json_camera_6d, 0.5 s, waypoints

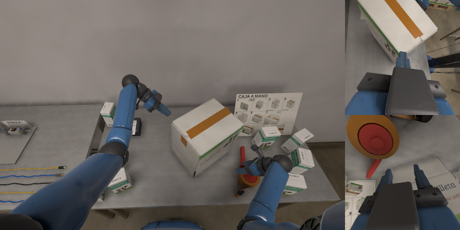R 373 281 863, -37 35 86, -79 37 -49, 60. L -24 -10 793, 71 58 40, -20 71 -67, 0. Base. Head 0 52. Camera 976, 0 -62 -78
{"right": {"position": [0.373, 0.281, 0.863], "rotation": [0.490, 0.861, -0.141, -0.790, 0.369, -0.490], "gripper": 0.060}, "left": {"position": [-0.024, -0.010, 0.793], "rotation": [0.674, -0.399, -0.622, -0.202, 0.710, -0.675], "gripper": 0.000}, "base": [0.000, 0.000, 0.000], "head": [0.001, 0.900]}

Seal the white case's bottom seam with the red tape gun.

{"right": {"position": [0.369, 0.279, 0.863], "rotation": [0.492, 0.858, -0.145, -0.791, 0.370, -0.488], "gripper": 0.060}, "left": {"position": [-0.029, -0.011, 0.795], "rotation": [0.670, -0.403, -0.624, -0.203, 0.708, -0.676], "gripper": 0.000}, "base": [0.061, 0.070, -0.076], "head": [0.000, 0.899]}
